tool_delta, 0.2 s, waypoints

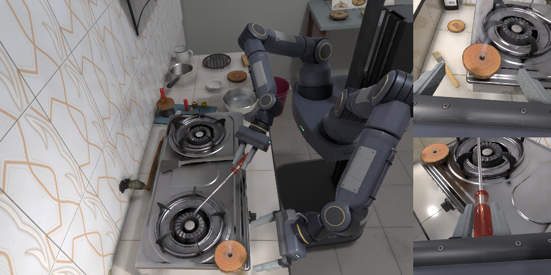R 31 748 647, -53 57 -63, -77 0 64, 25. L 52 743 359, -82 58 5, 6 0 100, 110. Base. Camera 932, -8 69 72, 99 11 0

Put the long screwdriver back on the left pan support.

R501500499500500500475 L500500500 B500500500
